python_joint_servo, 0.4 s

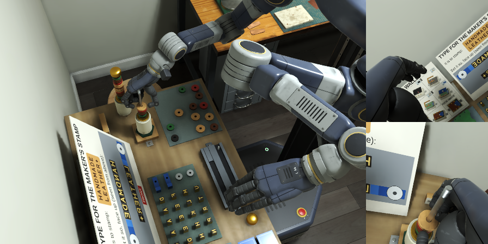R joints 50 32 -66 98 21 -68 47, 549 -162 980, 10 35 -93, 96 -27 0, 26, tips 17 18 106, 16 75 107, 7 44 74, -10 41 65, -22 40 58. L joints -23 105 67 120 -61 -115 -94, 420 320 1261, 25 -4 -97, -95 16 -26, 96, tips 15 12 123, 21 -106 124, 4 -106 125, -13 -107 122, -28 -104 102. Torso joints 691. Base. Camera 669 549 2022, -19 -50 -85, -94 35 0
right.servo_j([0.879, 0.554, -1.158, 1.718, 0.366, -1.192, 0.820])
right.gripper.move(0.026)
right.move_thumb(0.017, 0.018, 0.106)
right.move_index(0.016, 0.075, 0.107)
right.move_middle(0.007, 0.044, 0.074)
right.move_ring(-0.010, 0.041, 0.065)
right.move_little(-0.022, 0.040, 0.058)
left.servo_j([-0.403, 1.825, 1.164, 2.096, -1.071, -2.006, -1.646])
left.gripper.move(0.096)
left.move_thumb(0.015, 0.012, 0.123)
left.move_index(0.021, -0.106, 0.124)
left.move_middle(0.004, -0.106, 0.125)
left.move_ring(-0.013, -0.107, 0.122)
left.move_little(-0.028, -0.104, 0.102)
torso.move(0.691)
base.move(0.000, 0.000, 0.000)

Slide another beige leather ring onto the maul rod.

right.servo_j([0.980, 0.627, -1.149, 1.783, 0.553, -1.261, 0.668])
right.move_thumb(0.016, 0.019, 0.106)
right.move_index(0.016, 0.076, 0.107)
right.move_ring(-0.010, 0.040, 0.066)
right.move_little(-0.021, 0.039, 0.060)
left.servo_j([-0.403, 1.825, 1.164, 2.097, -1.071, -2.006, -1.647])
